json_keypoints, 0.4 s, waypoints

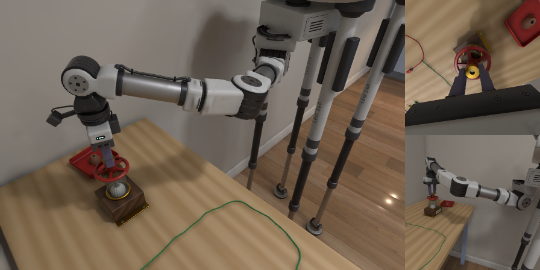R 854 125 1037, 0 0 -100, -9 -100 0, 27. Base. Camera 876 679 1502, -36 -69 -62, -88 47 -2
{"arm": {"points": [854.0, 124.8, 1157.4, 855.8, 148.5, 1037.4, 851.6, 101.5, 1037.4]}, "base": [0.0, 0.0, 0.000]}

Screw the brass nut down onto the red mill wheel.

{"arm": {"points": [854.0, 124.9, 1157.4, 856.4, 153.5, 1037.5, 851.2, 96.7, 1037.4]}}
